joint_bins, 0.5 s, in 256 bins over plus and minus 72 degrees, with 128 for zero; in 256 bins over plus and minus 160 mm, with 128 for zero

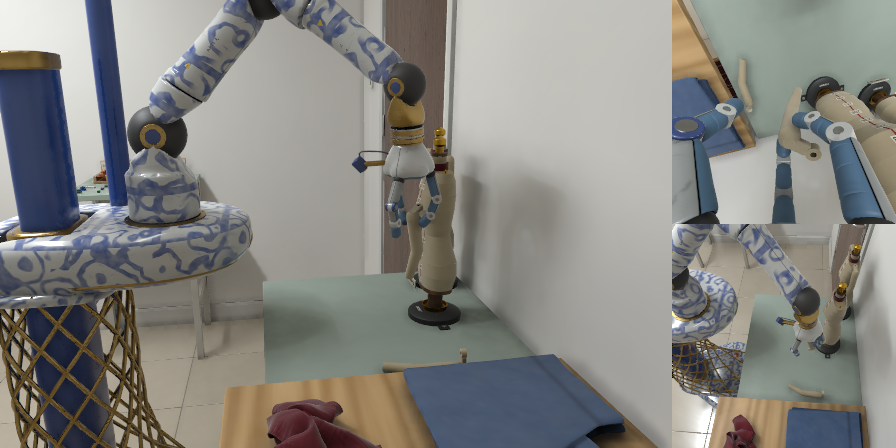R joints 0 35 -28 97 29 52 -88, 535 -148 270, 9 9 -99, 68 72 12, 50, tips 0 -58 146, 18 9 148, -18 10 148. Torso joints 590. Base. Camera 260 -1120 533, 13 96 -26, 99 -14 -2

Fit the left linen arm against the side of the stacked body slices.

123 125 130 116 109 142 115 62 128 128 128 128 128 128 128 128 128 128 128 128 128
